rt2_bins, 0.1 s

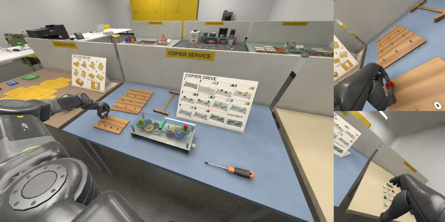R 405 -410 223, 42 2 -91, 91 5 42, 96, tips 15 -12 123, 21 106 124, 4 106 125, -13 107 122, -28 104 102. L 323 771 33, 0 -1 -100, -90 -43 1, 9, tips 18 -30 107, 18 -62 108, 7 -45 64, -10 -41 57, -22 -41 52. Base. Head 37 38. Camera 81 54 587, 60 47 -64, 60 -80 -3

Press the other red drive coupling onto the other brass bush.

0 128 128 128 128 128 128 0 128 128 128 128 128 128 128 128 128 128 128 128 128 128 128 131 111 135 129 128 123 255 128 128 128 128 128 128 128 128 128 128 127 127 128 128 128 128 128 128 128 128
